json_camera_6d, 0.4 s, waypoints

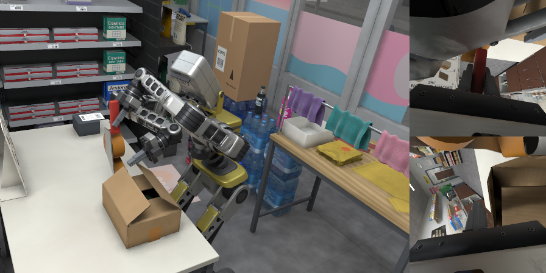R -274 97 1389, -75 54 -38, 22 74 63, 0. L -347 -54 1431, -54 84 -4, 57 33 -76, 22. Base. Camera 956, 12 -88 -46
{"right": {"position": [-0.274, 0.097, 1.389], "rotation": [-0.629, -0.390, 0.672, 0.216, 0.743, 0.633], "gripper": 0.000}, "left": {"position": [-0.347, -0.054, 1.431], "rotation": [0.619, 0.436, 0.653, 0.566, 0.329, -0.756], "gripper": 0.022}, "base": [0.000, 0.000, 0.000]}

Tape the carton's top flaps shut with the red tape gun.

{"right": {"position": [-0.277, 0.140, 1.361], "rotation": [-0.632, -0.360, 0.686, 0.290, 0.711, 0.640], "gripper": 0.000}, "left": {"position": [-0.347, -0.054, 1.431], "rotation": [0.618, 0.436, 0.654, 0.566, 0.330, -0.755], "gripper": 0.000}, "base": [0.000, 0.000, 0.000]}
